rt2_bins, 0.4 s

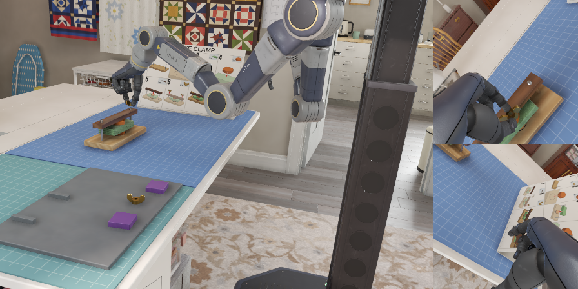R 291 -366 164, 0 0 -100, 100 0 0, 72, tips 15 -12 123, 15 105 124, 6 43 75, -9 41 66, -21 39 60. L 626 -13 130, 0 0 -100, -94 34 0, 4, tips 16 -34 124, 16 -60 125, 7 -45 63, -10 -43 56, -22 -42 51. Base. Camera 31 1125 435, 24 -91 -32, -96 -28 6

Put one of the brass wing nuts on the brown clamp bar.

0 128 128 128 128 128 128 64 128 128 128 128 128 128 128 128 128 128 128 128 128 128 128 152 82 118 127 128 110 255 128 128 128 128 128 128 128 128 128 128 128 128 128 128 128 128 128 128
